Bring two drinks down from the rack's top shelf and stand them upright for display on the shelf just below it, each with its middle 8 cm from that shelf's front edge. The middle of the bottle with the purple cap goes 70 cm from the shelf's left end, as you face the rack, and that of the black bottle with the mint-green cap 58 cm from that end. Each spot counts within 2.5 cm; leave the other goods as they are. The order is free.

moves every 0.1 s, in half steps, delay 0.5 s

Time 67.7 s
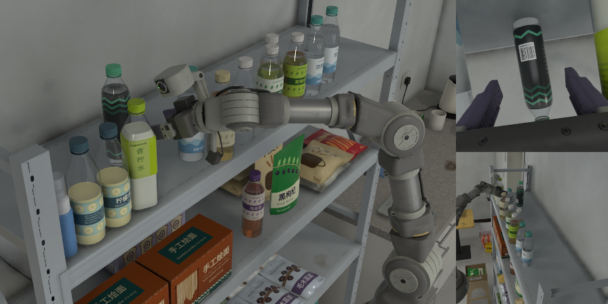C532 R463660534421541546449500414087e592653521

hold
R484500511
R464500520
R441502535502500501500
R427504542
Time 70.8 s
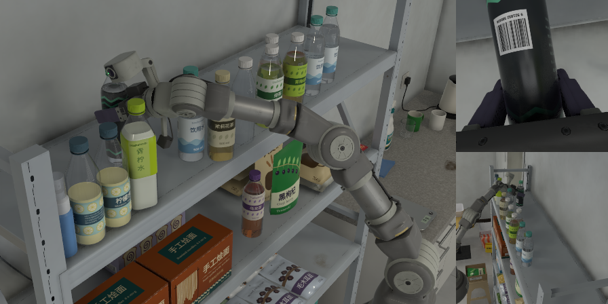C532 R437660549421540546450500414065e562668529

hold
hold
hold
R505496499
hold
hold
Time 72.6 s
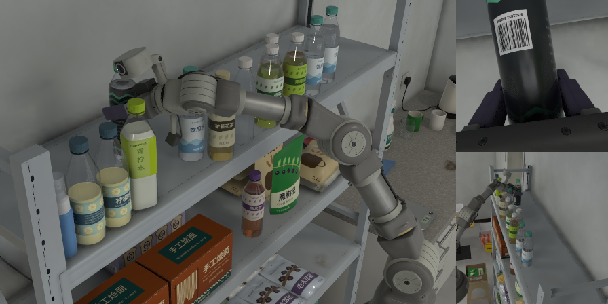C532 R444657545420539546450500414065e568664528

R604496441
R609492444499500497500
R612486451499496497500
R615488465501492498500
R614494483501488498500
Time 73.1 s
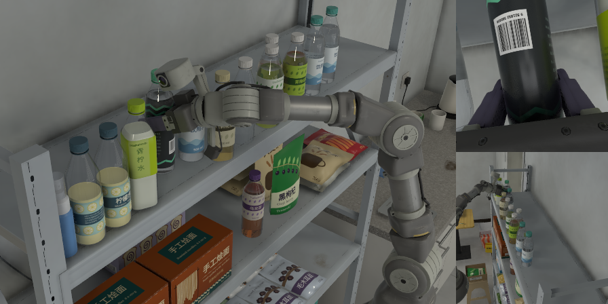C532 R465657533420538546450500413065e592653521

R611516507500484500500
R606540530498480499500
R597564552498480499500
R587576565498480499500
R576584572501480498500
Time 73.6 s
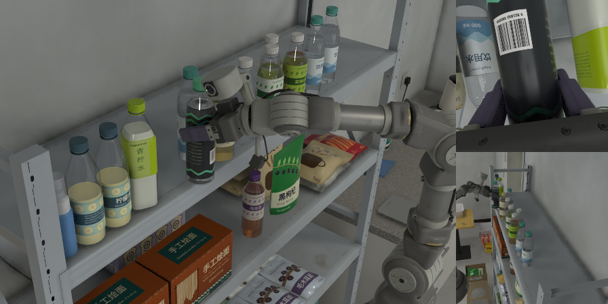C532 R488656523419539544453500412065e615650505

R563584569501482498500
R549572558499486497500
R537554543
R520530524499496497500
hold
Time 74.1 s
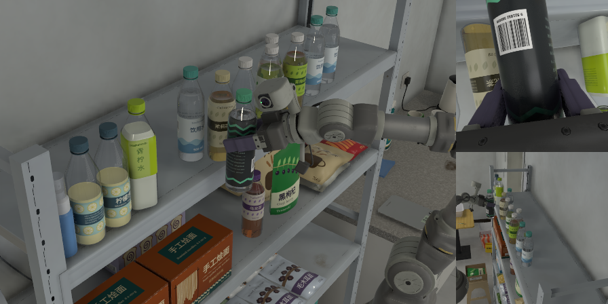C532 R508666530413538532465500406065e640654499

hold
hold
hold
hold
hold
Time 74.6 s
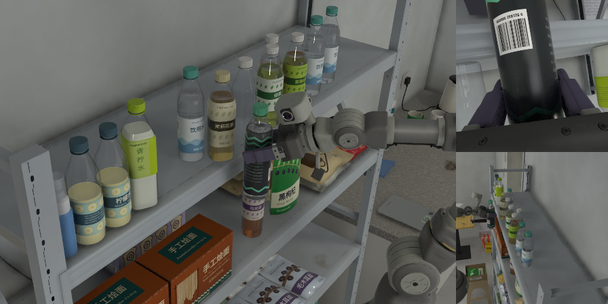C532 R517679540411539525473500404065e652657508

hold
R500498500
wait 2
R502500501
R503508499e501512505
R503522499e502526504
R501538498e502542504
R500550500e500550500
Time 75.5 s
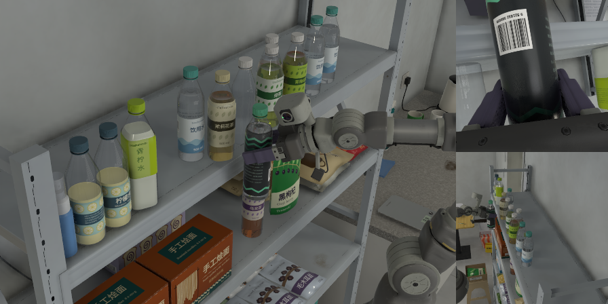C532 R517679540411539525473500404065e652657508

R501562498e500554500
R501560498e501554498
R503556499e501554498
R503552499e500554500
R502552501e502554501
R500552500e500554500
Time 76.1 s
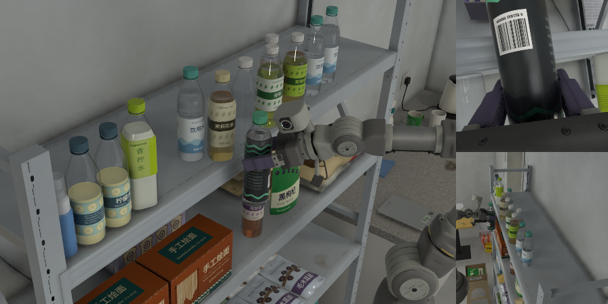C532 R517685540411539525473500404065e652662509

R500552500e500554500
R501552498e500554500
R503550499e502554501
R503548499e502554501
R502548501e502554501
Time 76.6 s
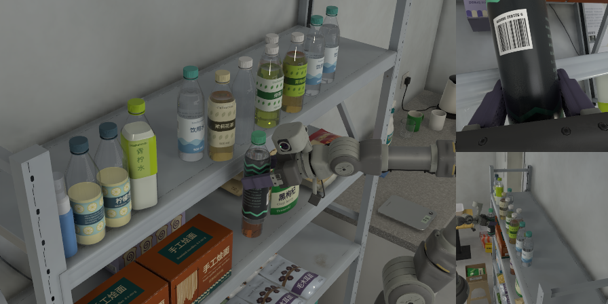C532 R517698540411539525473500404065e652673509

R500548500e500554500
R501550498e500554500
R501550498e503554499
R503542499e502554501
R502530501e502546501
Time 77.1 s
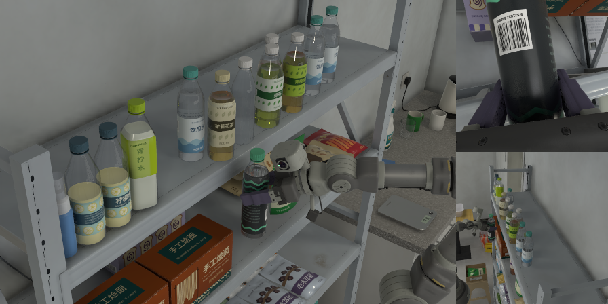C532 R517709540411539525473500404065e652684509

R502514501
hold
R501500498
hold
hold
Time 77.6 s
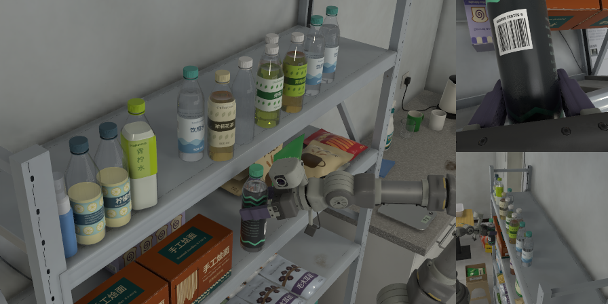C532 R517720540411539525473500404065e652696509

hold
R508514514499502502500
R515532530499506502500
R523558554499512502500
R529578572500516500500
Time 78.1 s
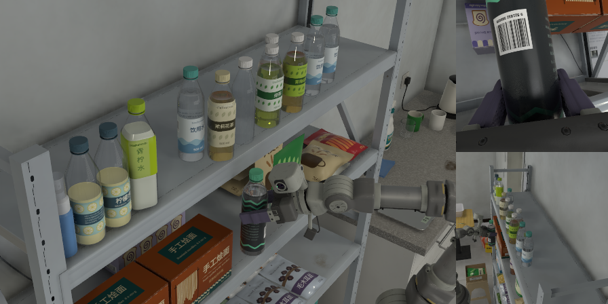C532 R517722540411539525473500404065e652699509

R531594584501520498500
R526600591501522498500
R514600595500524500500
R499596598500522500500
R474580592500520500500
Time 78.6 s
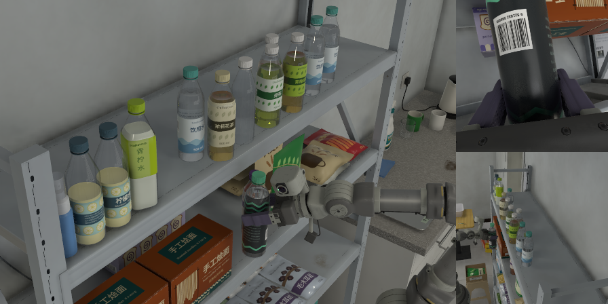C532 R519728546412538528470499405065e652699508

R455562582500514500500
R438538568500510500500
R430520553
R428508545
R432504538
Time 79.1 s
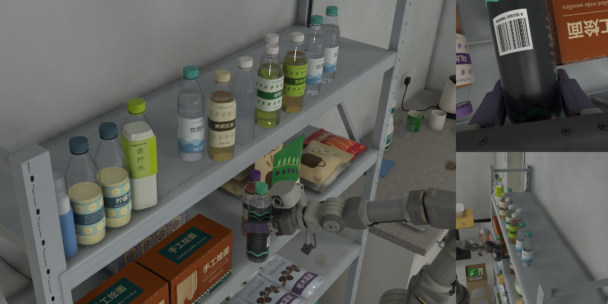C532 R522748565417538541456500410065e643696504

R445506529
R462510519
R480514509
R493514503
R498510499
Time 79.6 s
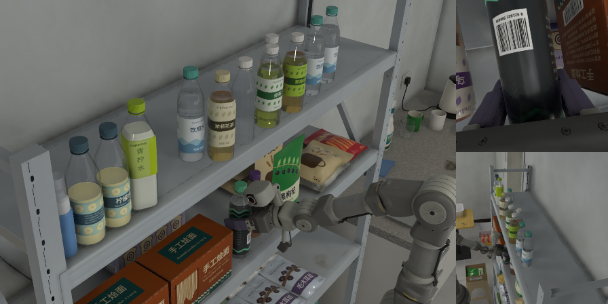C532 R509756578420538545451500413065e620692511

hold
hold
R501502498500500500500
hold
hold
